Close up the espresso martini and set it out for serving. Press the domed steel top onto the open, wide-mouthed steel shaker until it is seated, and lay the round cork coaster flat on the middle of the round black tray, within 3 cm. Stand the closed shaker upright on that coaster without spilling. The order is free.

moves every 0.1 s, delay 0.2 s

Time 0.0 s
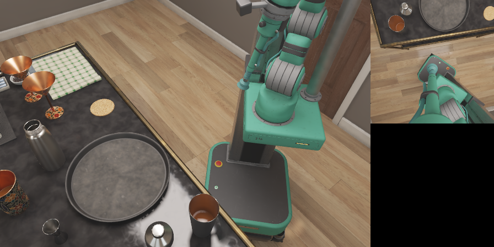C548 R533621397483599503442488581040e595568474

hold
R497501502500499499500
R491504504500499498500
R482508509500498497500
R471513515500497496500
R463516520499497496500
R459519522499497497500
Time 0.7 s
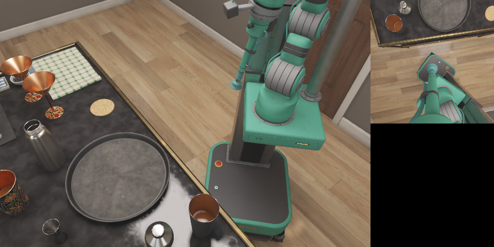C548 R527624400487599502440491579040e596567472

R457520523499497499500
R457520523497496502500
R457519523496496505500
R458519523497496508500
R457520523498496510500
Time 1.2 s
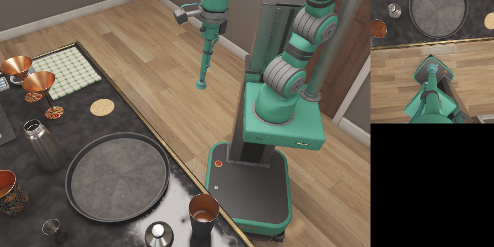C548 R504635413491600496434497575040e594567464

R457520523498496512500
R457519523499496514500
R458519523500496516500
R458520522501496516500
R457519522501496517500
